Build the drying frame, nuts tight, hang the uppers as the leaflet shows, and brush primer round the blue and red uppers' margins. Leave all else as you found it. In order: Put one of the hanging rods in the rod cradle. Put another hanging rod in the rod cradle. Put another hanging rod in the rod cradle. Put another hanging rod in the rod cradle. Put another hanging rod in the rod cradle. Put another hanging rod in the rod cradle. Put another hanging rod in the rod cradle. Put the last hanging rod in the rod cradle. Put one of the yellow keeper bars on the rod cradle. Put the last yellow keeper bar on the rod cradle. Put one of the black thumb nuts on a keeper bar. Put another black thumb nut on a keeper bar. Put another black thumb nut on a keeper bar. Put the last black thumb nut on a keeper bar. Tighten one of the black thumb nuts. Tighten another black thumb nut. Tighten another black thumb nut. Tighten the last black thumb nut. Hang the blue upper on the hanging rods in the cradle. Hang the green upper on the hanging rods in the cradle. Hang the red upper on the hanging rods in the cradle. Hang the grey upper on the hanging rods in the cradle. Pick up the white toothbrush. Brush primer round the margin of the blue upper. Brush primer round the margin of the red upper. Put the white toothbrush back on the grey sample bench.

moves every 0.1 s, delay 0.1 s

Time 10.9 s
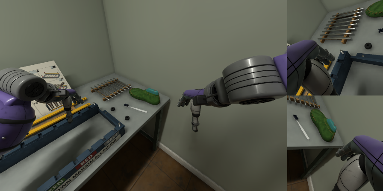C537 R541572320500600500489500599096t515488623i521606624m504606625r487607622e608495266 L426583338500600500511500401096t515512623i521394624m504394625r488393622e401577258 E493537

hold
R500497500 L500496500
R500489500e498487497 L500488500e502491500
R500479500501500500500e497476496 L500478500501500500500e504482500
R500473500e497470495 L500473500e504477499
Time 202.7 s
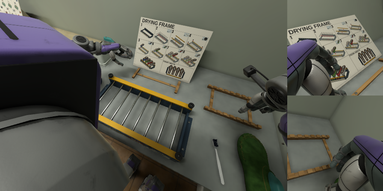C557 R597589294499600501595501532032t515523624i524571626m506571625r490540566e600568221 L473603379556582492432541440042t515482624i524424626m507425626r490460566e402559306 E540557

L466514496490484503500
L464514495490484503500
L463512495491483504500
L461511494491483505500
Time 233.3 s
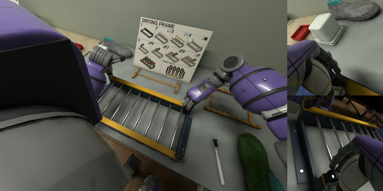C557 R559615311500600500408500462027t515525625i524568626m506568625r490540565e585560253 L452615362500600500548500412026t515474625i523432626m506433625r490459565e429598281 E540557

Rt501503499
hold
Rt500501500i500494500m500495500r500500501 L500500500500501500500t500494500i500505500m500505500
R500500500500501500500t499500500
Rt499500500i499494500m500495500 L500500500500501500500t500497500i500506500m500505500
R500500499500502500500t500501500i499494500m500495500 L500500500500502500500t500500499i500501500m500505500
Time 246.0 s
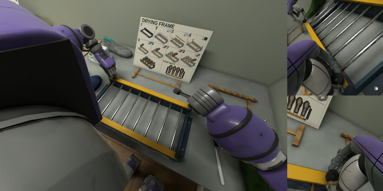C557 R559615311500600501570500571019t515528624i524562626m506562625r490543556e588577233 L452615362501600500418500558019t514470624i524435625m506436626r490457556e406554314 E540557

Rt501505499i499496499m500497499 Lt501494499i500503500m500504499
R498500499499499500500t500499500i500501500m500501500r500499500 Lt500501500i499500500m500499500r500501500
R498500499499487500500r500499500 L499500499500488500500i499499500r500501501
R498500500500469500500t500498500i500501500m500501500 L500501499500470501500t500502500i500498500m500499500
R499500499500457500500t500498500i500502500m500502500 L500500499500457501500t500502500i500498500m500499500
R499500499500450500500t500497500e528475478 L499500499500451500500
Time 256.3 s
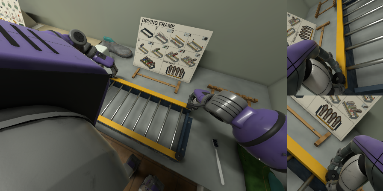C557 R559615311500600500531500595017t515529625i525561626m506561625r490543556e600563228 L452615363500600501401500514016t517470624i525435626m505441624r490457556e398551305 E540557

R498499499499526499500 L499500496499527500500t496477492i497518494m501507497e514479526
R498500499500524500500 L498500496499525501500e514485522
R497499499500518500500 L497499496500519501500t493476491
R497499499500509500500 L497500497500509501500
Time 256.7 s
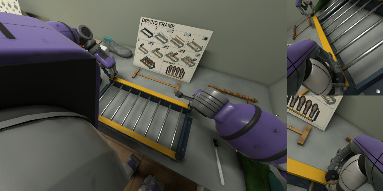C557 R559615311500600500564500577017t515528625i525561626m506561625r490543556e594568235 L453615362501600500414501551017t520470624i524436626m505440624r490457556e404544315 E540557

L497500497499504501500t491477491m501508496
hold
hold
hold
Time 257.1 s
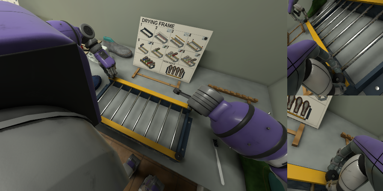C557 R559615311500600500570500571017t515529625i525561626m506561625r490543556e592570236 L452615362501600501418501557017t520470624i524436626m505440624r490457556e405544316 E540557

Rt504514496i497491497m500493497 Lt495488497i499509498m500505498
R497500500499497500500t500499500i500499500m500499500 L497500498499498501500t501500500i500501500m500501500
R497500500499488500500i500501500m500501500 L498500497499490501500t500501500i500499500m500499500e493502491
R498499499500479500500t500499500i501501500m500501500 L498501497499481501500t500502500i500499500m500498500
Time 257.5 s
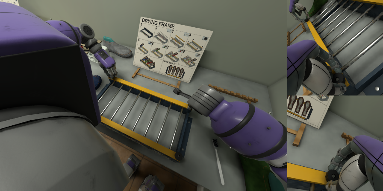C557 R559615311500600500568500574020t515527625i525562626m506562626r490543556e592569236 L452615362501600500416501554019t521471624i525435626m505439625r490457556e405544316 E540557

R498500499500475500500t500499500i500502500m500502500e516487485 L498501498499477501500t499502500i500498500m500498500
R498500499500472500500t500497500i500502500m500502500 L498501498500474501500t500502500i500497500m500498500
R499500500500464500500i500503499m500503499 L498501499500465501500
R499500500500454500500e519477481 L498501499500455500500m500499499
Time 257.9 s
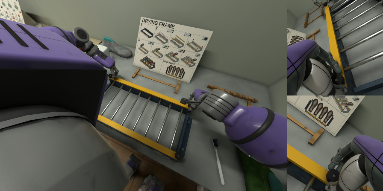C557 R559615311500600499534500594025t514525625i526565626m506566626r490543556e598565231 L452615362500600500402500521024t520473624i525432626m505435625r490457556e400548309 E540557

R500500499500452500500 L499499500500453500500
R501499499500454501500e514468497 L499499500500455500500
R502500500500457501500m500499500 L500500500500458500500
R502499502500461501500 L500500500500461500500m501502500e495510476
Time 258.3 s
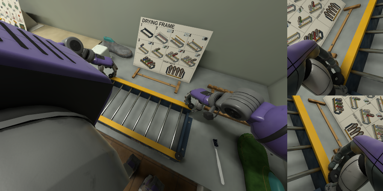C557 R559615311501600499467501594028t514524625i526567625m506568625r490543556e605554226 L452615362500600500411500455026t520474624i525431626m505434625r490457556e393554293 E540557

R501499502500462500500t500501500i499501500r500499502 L501500500500462500500m501502500
R501499501500461500500 L501501500500461500500
R500500500500458500500r500499505 L500501500500459500500
R499500500500454501500t500501500i499500500m500501500r500499505 L500500500501456500500m499502499e515534491
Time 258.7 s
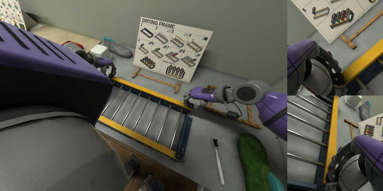C557 R559615311501600499421501561027t515525625i525568625m506567625r490542558e605548231 L452615362500600499449499414026t520474624i525431626m506435625r490457556e392559285 E540557

R499500500500450501500t500501500r500499505 L500500500501452500500
R500500500500448500500r500499505 L499500501500449500500
R499500500500446500500r500499504e468496545 L499500501500447500500
R499500501500456500500t500501500 L500500501500456501500m500499500r500500501
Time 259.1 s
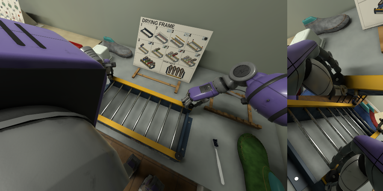C557 R559615311500600500400500492027t515525625i524567625m506568625r490541564e596552245 L452615362501600500519500402025t520474624i525431626m505436624r490457556e401574284 E540557

R500499501500476499500 L500499500500476501500t497500500m501498501r500502505
Lm501497501
R500500499500499499500t500502499
Lm500499500r500500501
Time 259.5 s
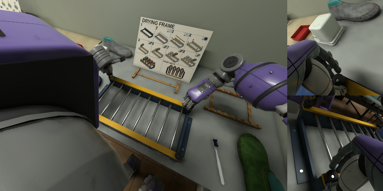C557 R559615311500600500408500462027t515525625i524567625m506568625r490540566e589551255 L452615362500600500548500412026t518474625i525431626m506434625r490459560e409581290 E540557

L500501501
Rt501501500i500496500m500496500 Lt498495500i499507499m501504500r500501505
Rt501500500 L500500500500501500500t498499500i499508500
R500500500500501500500i500496500m500496500
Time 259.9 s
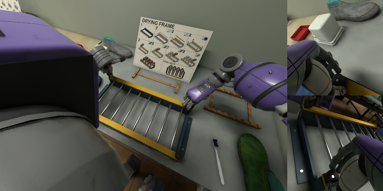C557 R559615311500600500408500461025t515525624i524566625m506566625r490540566e588551255 L452615362500600500548500412024t516474625i524435626m506435625r490460563e409581290 E540557

R500500500500502500500i500496500m500495500 L499500500500502500500i500501499m500504500
R500500500500503500500i500496500 L500501500500503500500t499493499i499503499m499501500
R500500500500504500500i499500500m500495500 L500501499500504500500t500487497i499505498m499502499r500499498
R501500500500504500500t500503500i499499500m500500499 L500500499500503500500t501485496i499507498m500503498r500500497
